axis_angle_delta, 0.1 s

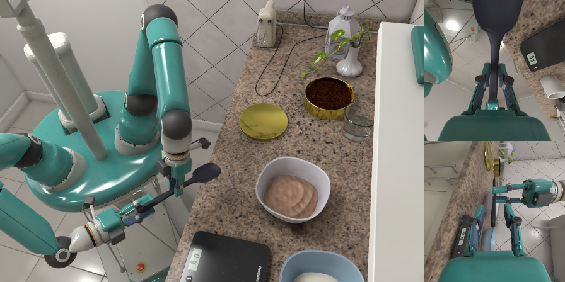R 439 70 154, -16 96 -21, -3 20 98, 39. L 424 157 144, 4 -20 -98, 99 17 0, 16. Camera 960 66 989, -58 23 -78, 47 88 -9

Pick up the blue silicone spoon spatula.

right position: 0.0 -0.1 0.0; gripper: 0.0
left position: 0.0 0.0 0.0; gripper: 0.0
